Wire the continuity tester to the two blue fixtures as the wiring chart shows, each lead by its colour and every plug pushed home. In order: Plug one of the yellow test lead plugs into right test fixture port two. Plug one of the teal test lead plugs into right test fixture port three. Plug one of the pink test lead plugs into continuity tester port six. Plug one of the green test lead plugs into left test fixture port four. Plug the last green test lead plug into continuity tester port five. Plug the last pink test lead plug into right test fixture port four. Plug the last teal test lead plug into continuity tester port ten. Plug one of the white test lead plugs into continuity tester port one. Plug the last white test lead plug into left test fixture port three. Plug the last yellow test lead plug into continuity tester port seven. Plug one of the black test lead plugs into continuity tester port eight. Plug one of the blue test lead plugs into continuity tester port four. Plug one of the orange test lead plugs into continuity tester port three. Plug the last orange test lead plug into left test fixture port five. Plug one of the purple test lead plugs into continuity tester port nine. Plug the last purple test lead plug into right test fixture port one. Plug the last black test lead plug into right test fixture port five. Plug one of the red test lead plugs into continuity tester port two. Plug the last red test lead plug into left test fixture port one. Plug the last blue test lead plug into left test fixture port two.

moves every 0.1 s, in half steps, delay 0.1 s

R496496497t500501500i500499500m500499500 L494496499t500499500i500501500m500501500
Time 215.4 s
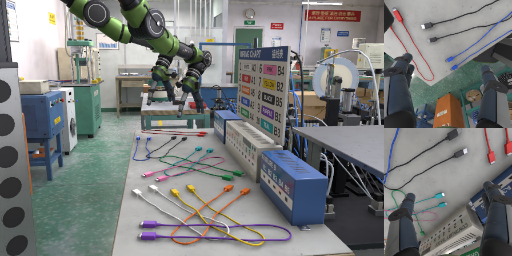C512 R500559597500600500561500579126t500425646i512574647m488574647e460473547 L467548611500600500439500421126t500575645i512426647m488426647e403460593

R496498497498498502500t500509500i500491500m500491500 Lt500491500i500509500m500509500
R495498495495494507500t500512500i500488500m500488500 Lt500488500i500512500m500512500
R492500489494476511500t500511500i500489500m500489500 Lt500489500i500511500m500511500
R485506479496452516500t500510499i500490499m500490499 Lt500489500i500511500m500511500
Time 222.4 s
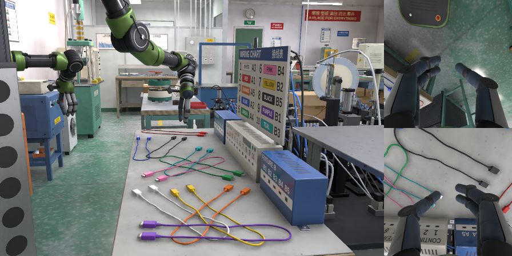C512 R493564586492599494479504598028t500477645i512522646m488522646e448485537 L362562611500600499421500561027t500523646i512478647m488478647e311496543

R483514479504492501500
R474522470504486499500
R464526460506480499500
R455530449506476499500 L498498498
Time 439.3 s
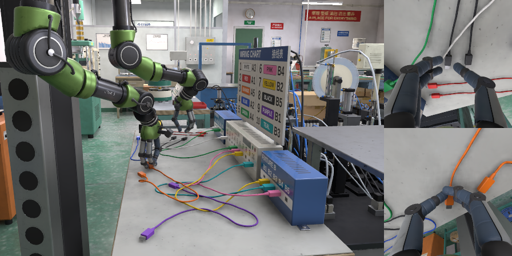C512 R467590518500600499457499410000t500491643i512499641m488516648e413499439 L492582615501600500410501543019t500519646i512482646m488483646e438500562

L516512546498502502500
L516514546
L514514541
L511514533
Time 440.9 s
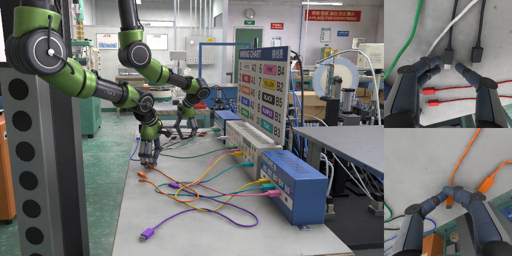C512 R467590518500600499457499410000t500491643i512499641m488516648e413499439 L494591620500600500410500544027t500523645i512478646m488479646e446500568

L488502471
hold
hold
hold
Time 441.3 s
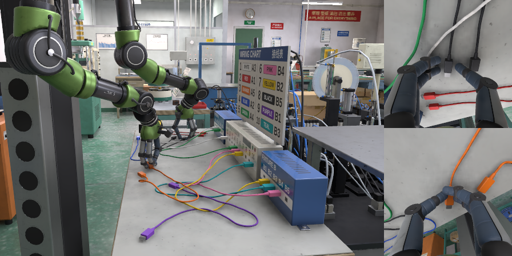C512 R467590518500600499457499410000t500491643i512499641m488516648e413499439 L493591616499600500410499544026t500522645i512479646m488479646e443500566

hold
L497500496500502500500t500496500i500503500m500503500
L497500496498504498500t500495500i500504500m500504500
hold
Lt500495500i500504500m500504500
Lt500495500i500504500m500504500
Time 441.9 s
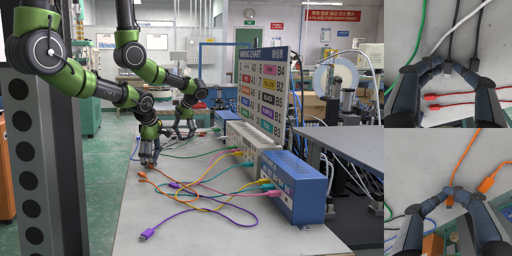C512 R467590518500600499457499410000t500491643i512499641m488516648e413499439 L492591615500600500411500546020t500519645i512482646m488482646e442500565

Lt500495500i500504500m500504500
Ri500495498 Lt500495500i500504500m500504500
Lt500495498i500503499m500503499
Lt500483492i500513495m500513495
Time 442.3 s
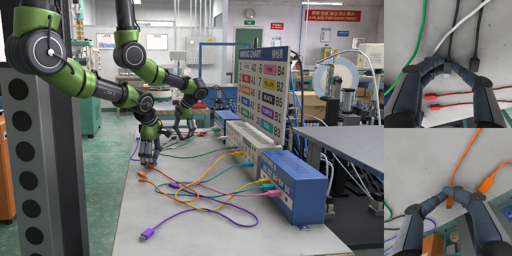C512 R467590518500600499457499410000t500491643i512499641m488516648e413499439 L492591615500600499411500546013t500515646i512485647m488485647e442500565

Lt500473485i500521490m500521490
Lt500471483i500524489m500524489
hold
hold
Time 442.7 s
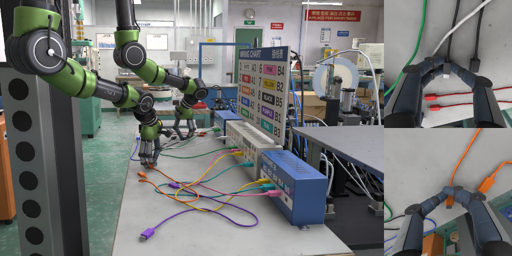C512 R467590518500600499457499410000t500491643i512499641m488516648e413499439 L492591615500600499411500546009t500512644i512486646m488486646e442500565

L498492500t500473485
L496484503
L484472514502492500500
L464462529500480500500
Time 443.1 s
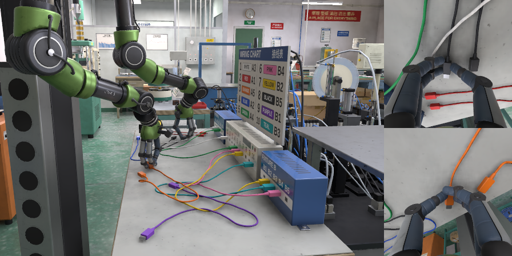C512 R467590518500600499457499410000t500491643i512499641m488516648e413499439 L492590616500600499411501546009t500512644i512486646m488486646e442500565

L432458535500466500500
L406458537500456500500
L385464528500448502500
L371472518500446502500
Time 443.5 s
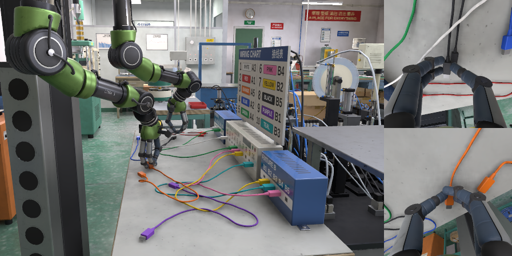C512 R467590518500600499457499410000t500491643i512499641m488516648e413499439 L482584621501600499404501529009t500512644i512485646m488486646e438500563

L366480506500444502500
L363486499502444502500
L361488491500442502500
L363490486500442502500
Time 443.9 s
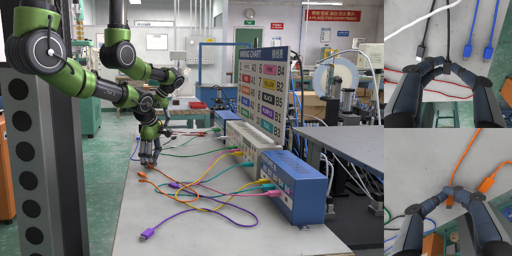C512 R467590518500600499457499410000t500491643i512499641m488516648e413499439 L461581623501600499400501498009t500512644i512485646m488486646e433500555

Ri500496499m500469484 L366488480500442502500
L373486475500444502500
L391486472500452502500
L414488473500462502500
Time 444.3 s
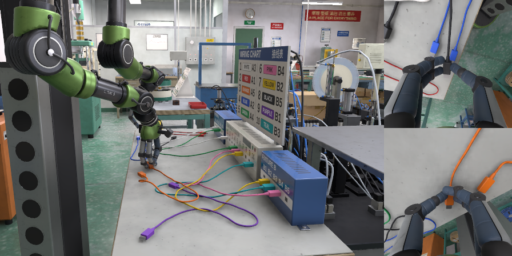C512 R467590518500600499457499410000t500491643i512499641m488516648e413499439 L440579620501600499406501467009t500512644i512486646m488486646e433499547

L445492479500476502500
hold
hold
hold
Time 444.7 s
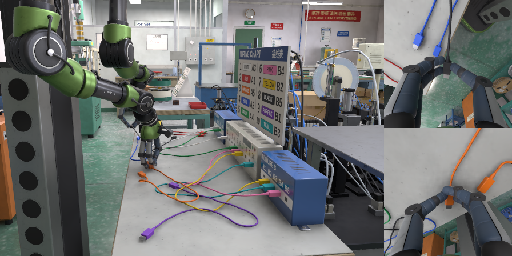C512 R467590518500600499457499410000t500491643i512499641m488516648e413499439 L431577617501600500411501455009t500512644i512486646m488486646e435498543

hold
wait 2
R498502498t500517491i500497499m500476489 L515478508502502498500
R498500500498502502500t500506497i500499500m500491497 L534456514502506498500
Rt500499500i500501500m500501500 L562436512499526494500
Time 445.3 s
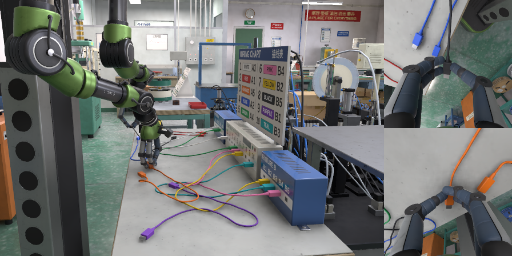C512 R467590518500600499457499410000t500491643i512499641m488517648e413499439 L432576617501600500411501455009t500512644i512486646m488486646e435498543

Rt500498500i500502500m500502500 L583428503493550493500
R500494498500500500500t500497500i500504501m500503500 L591438488485574496500
R500486498t500496500i500505501m500503500 L591452473480588499500
R500474498t500491501i500515503m500505499 L590466462476598503500
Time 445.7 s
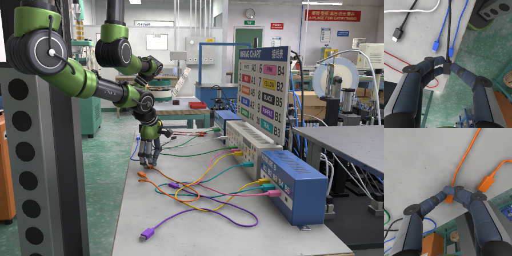C512 R466590518499600498457498410004t500489643i512501641m488519648e413499440 L443567618503600497403502475009t500512644i512485646m488486646e432498543

R500466500t500491502i500517504m500503499 L593474455479602507500
R500458500t500493502i500515504m500501499 L603480444483602508500
R500454498t500496501i500509502 L616484430489602506500
R502450486501496504500t500498501i500505501 L623486413494596501500
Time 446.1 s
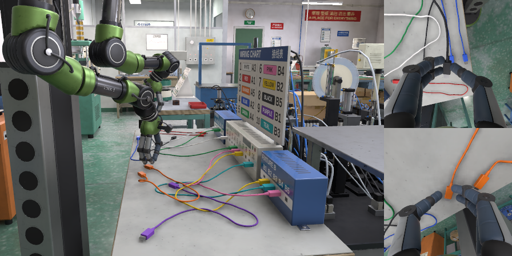C512 R467585518499600499457498410023t500480645i512517645m488523647e412498438 L458562611494599486404498530009t500512644i512485646m488486646e425498546

R506452467501490506500 L625488396499590496500
R509456430499482510500 L617490379501582492500
R512458395496476513500t500499500 L605492365500576488500
R518460364495476511500 L591494352498572484500
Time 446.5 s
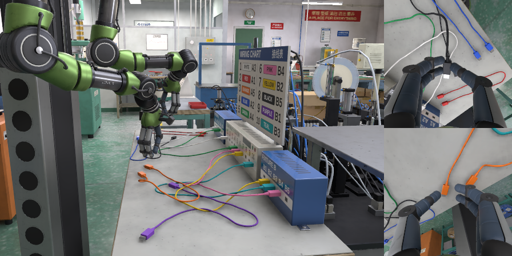C512 R468578514496600498461497408027t500478645i512521646m488522647e408497436 L477560596486599490432498573009t500512644i512485646m488486646e419498554

R524462347495480507500 L580498344494568483500
R528466335494488503500 L573506341492562483500
R531472330492494501500 L571512343490554485500
R531478326492496501500 L576516344490542487500
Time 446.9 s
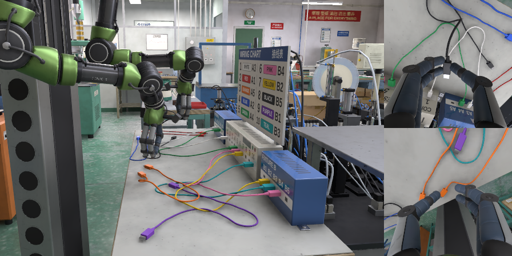C512 R471572490492600496471493404028t500477645i512521646m488522647e395495440 L492559573490599494464502593009t500512644i512485646m488486646e417498563

R528482323492496503500 L580520346490532489500
R524482319494496503500 L584522347492520489500
R522480317496494501500 L589524351494512489500
R515478316496488499500 L593528356497504490500
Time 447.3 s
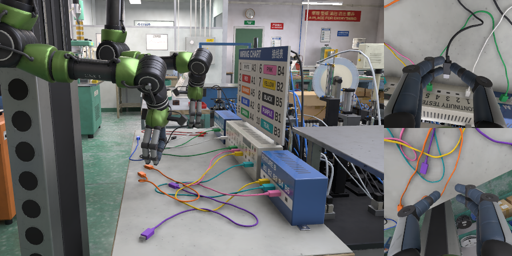C512 R476568463491599493474491404028t500477645i512521646m488522647e392495455 L504562548495600492485507599009t500512644i512485646m488486646e429500566

R514476319497484496500 L598536360497502492500
R510478323499474494500 L593546368499502494500
R512480333501468492500 L585552380499504494500
R509484358500468486500 L569554402499504496500
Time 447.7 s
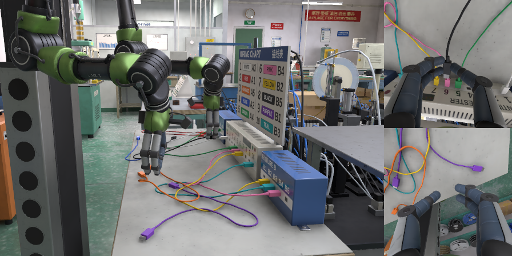C512 R480564431496600493484492402028t500477645i512521646m488522647e408498463 L521569524499600492488508599009t500512644i512485646m488486646e453498553

R507486388502472482500 L555548428
R500490429500482486500 L533532457
hold
hold
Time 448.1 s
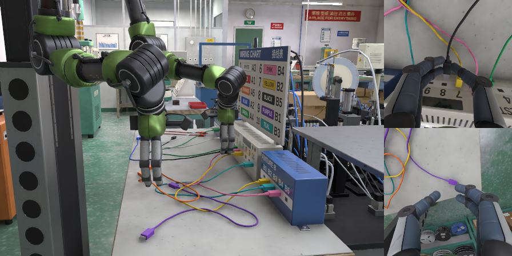C512 R481563415505600494496494400028t500477645i512521646m488522647e415500460 L529576512500600492490508599009t500512644i512485646m488486646e462496546

L500500500
R500498500
R500498500500500500500
hold
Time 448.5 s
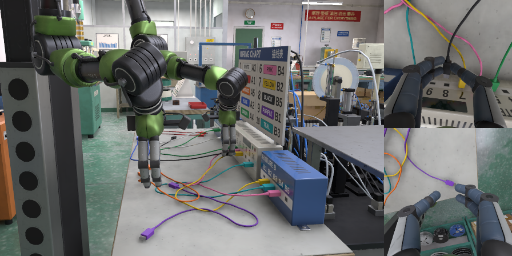C512 R481562413506600494498494400028t500477645i512521646m488522647e416500460 L530577512500600491490509599009t500512644i512485646m488486646e463495545

L500500502
L508506503
L517512506500498498500
L525516507
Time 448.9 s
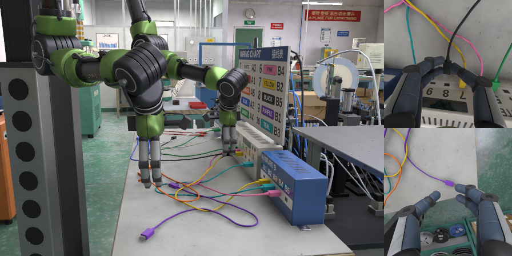C512 R481562413506600494498494400028t500477645i512521646m488522647e416500460 L531577511500600491490509599009t500512644i512485646m488486646e464495545

L527516508
L527514506
L525510507
L521504505
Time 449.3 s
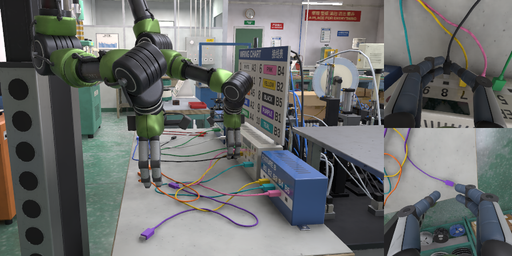C512 R481562413506600494498494400028t500477645i512521646m488522647e416500460 L535580512501600491489509599009t500512644i512485646m488486646e469493543

L519502505
L519498504
L517500504
L517498504
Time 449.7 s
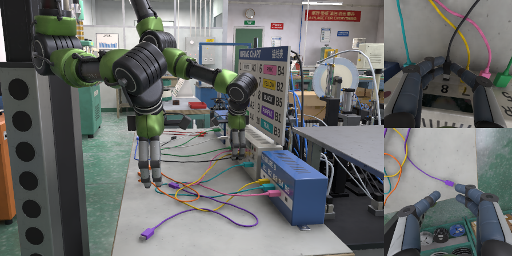C512 R481562413506600494498494400028t500477645i512521646m488522647e416500460 L538581513501600491489509599009t500512644i512485646m488486646e471492542

L517498504
L519498504
L519498504
L517500504500504498500
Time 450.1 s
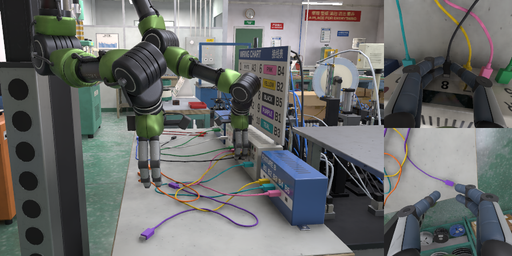C512 R481562413506600494498494400028t500477645i512521646m488522647e416500460 L541581513501600491489509599009t500512644i512485646m488486646e474491541

L517498504500506498500
L519498504500510498500
L521498503500510498500
L521498503500510498500
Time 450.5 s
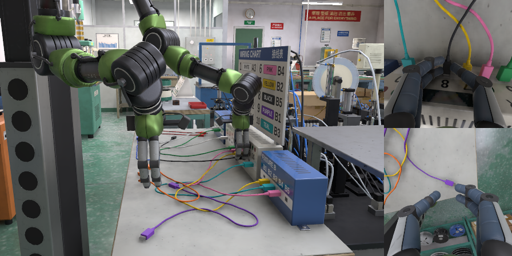C512 R481562413506600494498494400028t500477645i512521646m488522647e416500460 L541581514500600492492508599009t500512644i512485646m488486646e475490541

L518500502500508498500
L518498502500506498500
L520498501500504498500
hold
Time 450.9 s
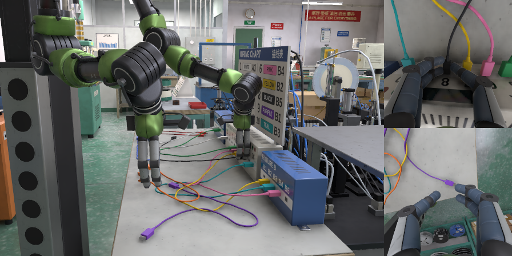C512 R481562413506600494498494400028t500477645i512521646m488522647e416500460 L542581514500600492497508600009t500512644i512485646m488486646e475490541

L522500501
hold
hold
hold
hold
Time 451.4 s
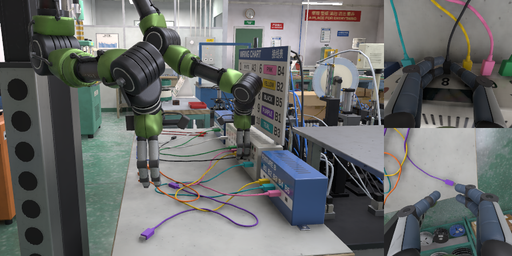C512 R480562413506600494498494400028t500477645i512521646m488522647e416500460 L543581514499600492498508600009t500512644i512485647m488486646e476489541

L510498501t500486493i500513495m500512495
L500498500t500501500i500501500m500501500
L498500498t500501500i500499500m500499500
R502500502 L498498500t500502500i500498500m500498500
L496494501m500498500
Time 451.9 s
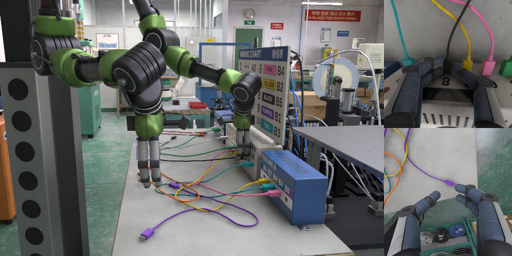C512 R481562413506600494498494400028t500477645i512521646m488522647e416500460 L543581514500600492498508600013t500514644i512483647m488485646e474490541

L496486501
L496474501
L496464501
L492458501
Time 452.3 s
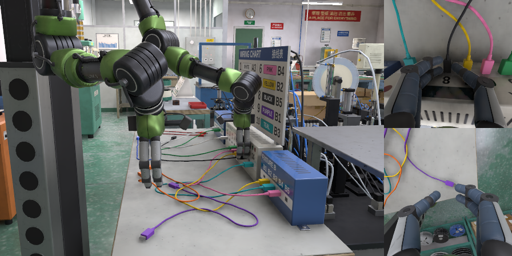C512 R481562413506600494498494400028t500477645i512521646m488522647e416500460 L542579513500600491498509600015t500515644i512482647m488483646e473491542

L488454502t500501500
L473456512500502500500t500502501
L455458526t500503501
L433462554500496502500
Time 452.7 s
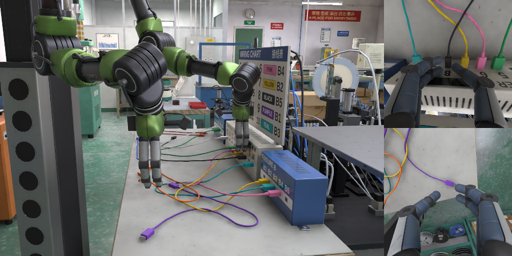C512 R481562413506600494498494400028t500477645i512521646m488522647e416500460 L541572514500600492499508600016t500516644i512482647m488483646e469493544

L410464581501488504500m500499500
L394474609499480506500
L384484629499472506500t500501500
L384494641499464506500
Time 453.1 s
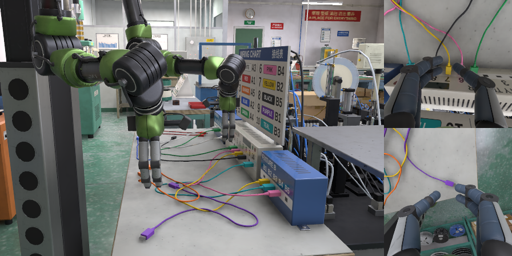C512 R481562413506600494498494400028t500477645i512521646m488522647e416500460 L526566527499600491492509599018t500518645i512482647m488482646e450499556

L385502647499458506500
L389508650499454506500
L391514650501448506500
L391520650503444510500
